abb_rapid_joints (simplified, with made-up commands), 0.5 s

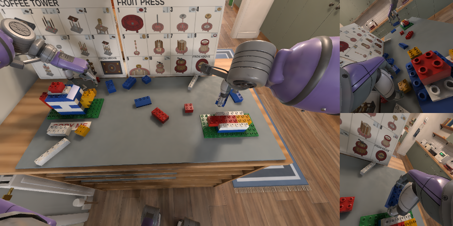R joints 114 35 -96 117 48 -89 97, 514 -81 87, 1 0 -100, 97 -23 1, 58, tips 15 10 124, 23 84 125, 6 84 125, -10 42 57. L joints 114 79 -102 72 132 -67 -83, 461 455 54, 0 0 -100, -44 90 0, 25, tips 15 -19 124, 15 -75 126, 6 -43 74, -10 -40 66. Torso joints 425. Base. Head 15 55. Camera 158 19 435, 55 15 -82, 26 -96 0
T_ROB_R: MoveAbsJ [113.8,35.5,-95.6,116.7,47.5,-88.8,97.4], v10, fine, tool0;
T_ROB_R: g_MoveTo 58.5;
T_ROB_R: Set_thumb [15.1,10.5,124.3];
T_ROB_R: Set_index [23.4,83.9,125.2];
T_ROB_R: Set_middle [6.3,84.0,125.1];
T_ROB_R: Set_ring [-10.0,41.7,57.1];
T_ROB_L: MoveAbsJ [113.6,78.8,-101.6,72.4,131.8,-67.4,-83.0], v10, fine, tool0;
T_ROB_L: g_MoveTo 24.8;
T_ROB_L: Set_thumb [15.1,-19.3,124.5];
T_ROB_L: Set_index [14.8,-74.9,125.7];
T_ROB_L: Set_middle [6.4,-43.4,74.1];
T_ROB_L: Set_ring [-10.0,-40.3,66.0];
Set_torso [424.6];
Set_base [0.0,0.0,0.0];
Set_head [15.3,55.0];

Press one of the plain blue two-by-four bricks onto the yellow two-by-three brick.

T_ROB_R: MoveAbsJ [116.5,61.0,-96.4,130.9,53.2,-65.8,63.0], v300, fine, tool0;
T_ROB_R: g_MoveTo 43.5;
T_ROB_R: Set_thumb [16.1,29.7,122.4];
T_ROB_R: Set_index [22.6,74.4,124.5];
T_ROB_R: Set_middle [6.2,74.4,123.5];
T_ROB_R: Set_ring [-10.0,43.1,55.7];
T_ROB_L: MoveAbsJ [113.5,78.6,-101.6,72.2,131.9,-67.4,-83.1], v10, fine, tool0;
T_ROB_L: g_MoveTo 25.2;
T_ROB_L: Set_thumb [14.5,-19.0,124.8];
T_ROB_L: Set_index [14.7,-75.1,125.7];
T_ROB_L: Set_middle [6.4,-43.4,74.2];
T_ROB_L: Set_ring [-10.0,-40.3,66.8];
